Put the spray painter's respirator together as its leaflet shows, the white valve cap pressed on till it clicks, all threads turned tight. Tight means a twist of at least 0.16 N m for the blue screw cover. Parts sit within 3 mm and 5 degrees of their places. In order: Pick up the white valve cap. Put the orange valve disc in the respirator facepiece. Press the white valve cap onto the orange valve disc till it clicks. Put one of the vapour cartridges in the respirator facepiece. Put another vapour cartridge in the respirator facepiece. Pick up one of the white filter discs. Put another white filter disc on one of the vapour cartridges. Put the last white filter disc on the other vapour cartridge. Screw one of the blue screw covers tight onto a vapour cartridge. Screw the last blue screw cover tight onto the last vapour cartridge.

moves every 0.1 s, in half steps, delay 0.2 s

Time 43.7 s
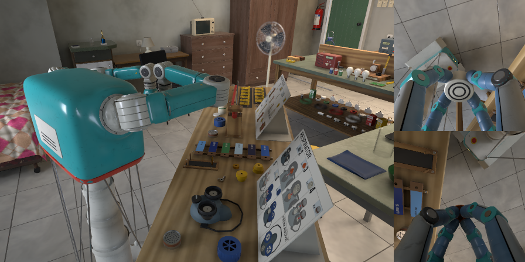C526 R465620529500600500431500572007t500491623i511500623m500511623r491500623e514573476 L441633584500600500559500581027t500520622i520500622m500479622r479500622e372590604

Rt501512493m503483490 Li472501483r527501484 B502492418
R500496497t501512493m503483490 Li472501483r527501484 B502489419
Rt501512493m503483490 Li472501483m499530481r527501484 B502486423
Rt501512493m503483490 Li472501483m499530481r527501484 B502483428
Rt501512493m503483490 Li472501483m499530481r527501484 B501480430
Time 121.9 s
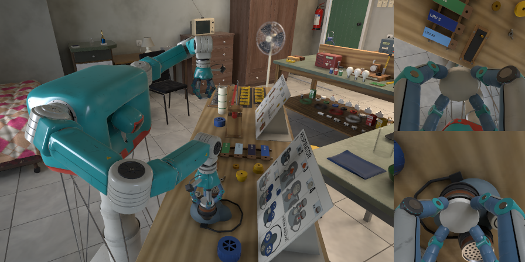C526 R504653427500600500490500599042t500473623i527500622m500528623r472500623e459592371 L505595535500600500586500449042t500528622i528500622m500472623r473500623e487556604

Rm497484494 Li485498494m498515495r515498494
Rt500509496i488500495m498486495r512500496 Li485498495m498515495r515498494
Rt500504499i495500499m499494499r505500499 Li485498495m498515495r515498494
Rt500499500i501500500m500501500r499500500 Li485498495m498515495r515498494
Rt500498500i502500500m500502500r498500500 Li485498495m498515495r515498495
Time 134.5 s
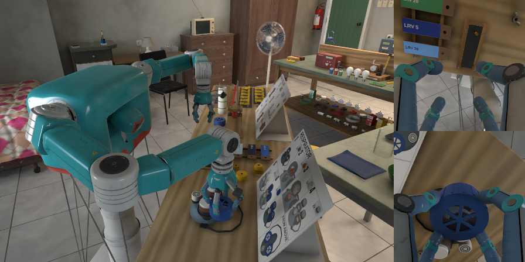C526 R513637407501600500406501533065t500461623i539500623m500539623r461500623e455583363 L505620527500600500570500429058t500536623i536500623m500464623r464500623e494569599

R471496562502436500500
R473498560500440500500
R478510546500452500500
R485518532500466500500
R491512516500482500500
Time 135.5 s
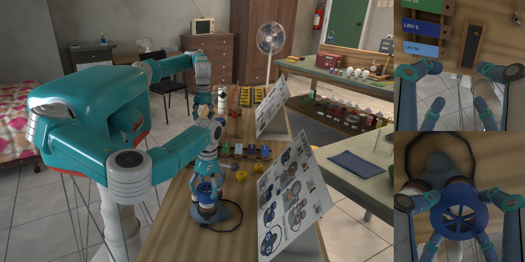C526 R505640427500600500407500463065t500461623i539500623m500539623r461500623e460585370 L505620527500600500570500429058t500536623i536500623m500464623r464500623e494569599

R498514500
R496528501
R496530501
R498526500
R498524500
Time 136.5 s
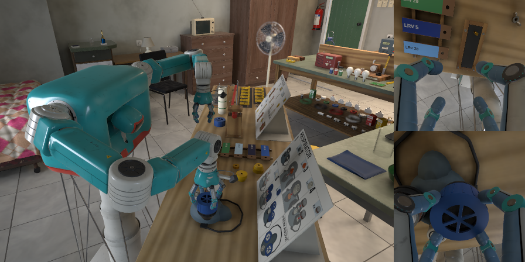C526 R504652427500600500407500463065t500461623i539500623m500539623r461500623e459591371 L505620527500600500570500429058t500536623i536500623m500464623r464500623e494569599

hold
R498506500500548500500 L500498500
R498508500500598502500
R498508500500614502500
R498508500500616502500
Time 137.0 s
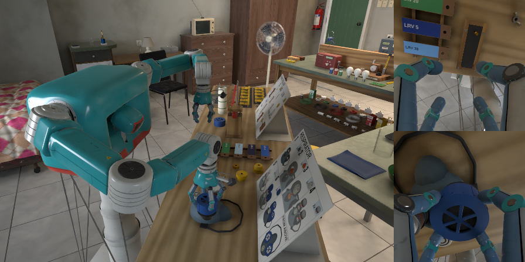C526 R504652427500600500401500487065t500461623i539500623m500539623r461500623e459592371 L505620527500600500570500429058t500536623i536500623m500464623r464500623e494569599

R498508500500618502500
R498508500500618502500
R498508500500616502500e497516503
R500508500500616502500
R500508500500618502500
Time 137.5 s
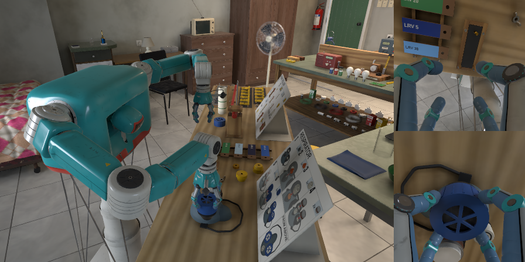C526 R504652427500600500443500582065t500461623i539500623m500539623r461500623e458597371 L505620527500600500570500429058t500536623i536500623m500464623r464500623e494569599

R500508500500618502500
R500508500500616502500
R500508500500616502500
R500508500500618502500
R500508498500618502500
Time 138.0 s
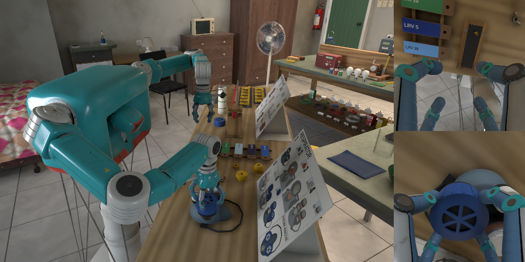C526 R504653427501600500538500593064t500461623i539500623m500539623r461500623e457601372 L505620527500600500570500429058t500536623i536500623m500464623r464500623e494569599

R500508498500616502500
R500508498500616502500
R500506498500618502500
R500508498500618502500e493516506
R500508498500618502500e496506501
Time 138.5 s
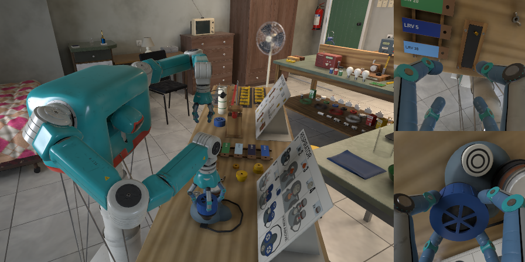C526 R504653427501600500600499498064t500461623i539500623m500539623r461500623e455608375 L505620527500600500570500429058t500536623i536500623m500464623r464500623e494569599

R500506498500618502500e497510503
R500508498502616502500e496508501
R500508498502616502500e497500497
R500506498500618502500e498502498
R500506498500610502500t500507499i488500498m500488498r512500498
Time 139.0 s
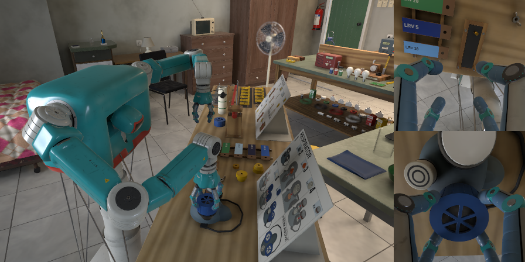C526 R504653427500600500553500415064t500461623i539500623m500539623r461500623e454611376 L505620527500600500570500429058t500536623i536500623m500464623r464500623e494569599

R500502498500568502500t500503500i496500500m500496500r504500500
R500498498500524500500t500499500i501500500m500501500r499500500
R500498498500506500500t500498500i502500500m500502500r498500500
R500496498500494500500t500497500i503500500m500503500r497500500
R498496500502454500500t500496500i504500500m500504500r497500500
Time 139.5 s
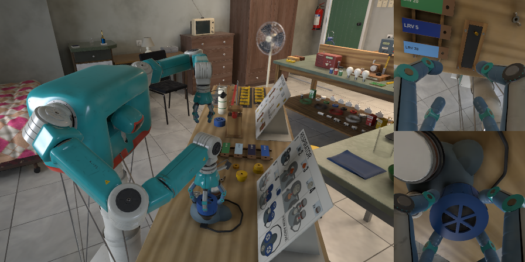C526 R504653427500600500482500402068t500460623i540500623m500540623r459500623e454612377 L505620527500600500570500429058t500536623i536500623m500464623r464500623e494569599

R498496500502412498500t500495500i505500500m500505500r496500500
R498496500500392498500t500497500
R498496500500390498500e509468488
R498496500500390498500
R498498500500388500500i501500500r499500500
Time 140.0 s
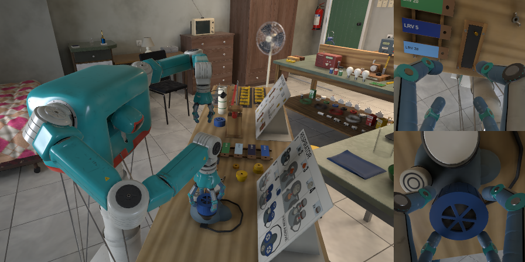C526 R504653427500600500546500411078t500454623i545500623m500545623r455500623e455609375 L505620527500600500570500429058t500536623i536500623m500464623r464500623e494569599

R498498500500388500500
R500496500502390498500
R498496500502390498500
R498498500500388498500
R498498502500388498500
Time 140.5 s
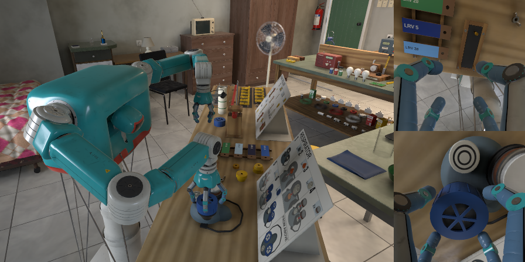C526 R504652427500600500600500497078t500454623i546500623m500545623r454500623e457602372 L505620527500600500570500429058t500536623i536500623m500464623r464500623e494569599

R498498500500390500500
R500496500500390500500
R500498500500390498500e505476497
R498498500500388498500
R498496500502388498500
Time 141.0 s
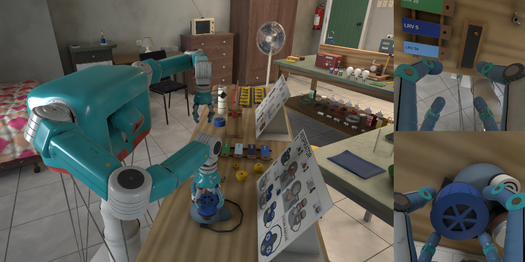C526 R504652427500600500560500580078t500454623i546500623m500545623r454500623e458597371 L505620527500600500570500429058t500536623i536500623m500464623r464500623e494569599

R498498500502390500500
R498498500500390498500
R498498500500388498500
R498496500500388498500
R498496500500390498500
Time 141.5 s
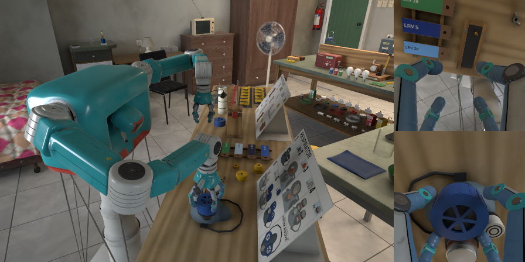C526 R504653427500600500451500587078t500454623i546500623m500545623r454500623e459592371 L505620527500600500570500429058t500536623i536500623m500464623r464500623e494569599

R498498500502390498500
R498498500502388500500
R498496500500388498500e504482499
R500496500500390498500
R498498500500398498500t500504500i496500500m500496500r504500500
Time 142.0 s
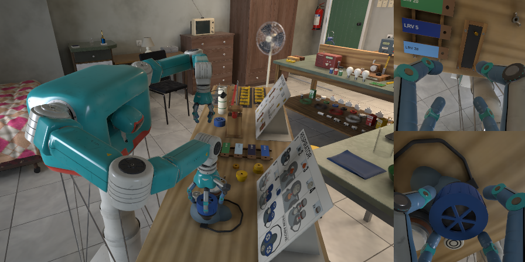C526 R504653427500600501400500499078t500454623i546500623m500545623r454500623e460589371 L505620527500600500570500429058t500536623i536500623m500464623r464500623e494569599

R498498502502436500500t500505500i495500500m500495500r505500500
R498498500500478500500t500505500i495500500m500495500r505500500
Rt500505500i495500500m500495500r505500500
Rt500501500i499500500m500499500r501500500
Rt500508498i489500498m500489498r511500498
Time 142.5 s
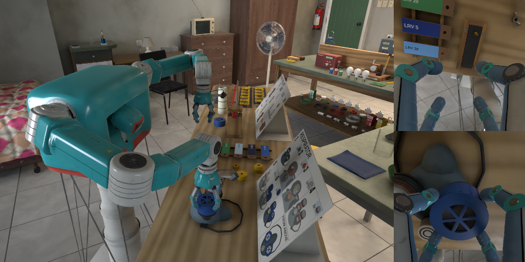C526 R504653427500600500418500442070t500458623i542500623m500542623r458500623e460587371 L505620527500600500570500429058t500536623i536500623m500464623r464500623e494569599

Rt500517496i476500494m500476494r524500494
Rt500524492i467500488m500467488r533500488
Rt500521494i471500490m500471490r529500490
Rt500518495i475500492m500475492r525500492
Rt500515496i478500494m500478494r522500494
Rt500513497i481500495m500481495r519500495
Rt500512497i482500496m500482496r518500496
Ri483500496m500483496r516500496
R498502500i484500496m500484496
R498506500500508500500
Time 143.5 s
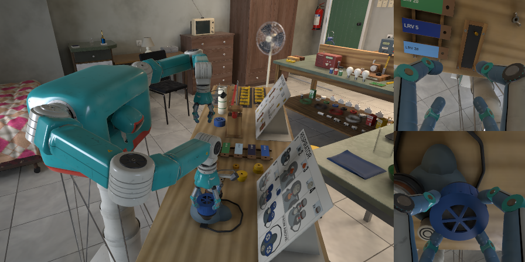C526 R504653427500600500418500443064t500461623i539500623m500538623r461500623e460587371 L505620527500600500570500429058t500536623i536500623m500464623r464500623e494569599

R498506500500546500500
R498506500500588502500
R498506500500608502500
R498506500500612502500
R498506500498612502500
